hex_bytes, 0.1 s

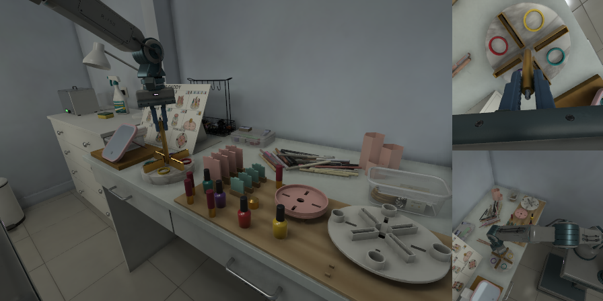R -223 184 694, 0 100 0, -95 0 -30, 15. Base. Camera 349, -2 37 93, 100 7 0

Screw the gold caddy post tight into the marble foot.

8078018037F780AADBFFF800800800
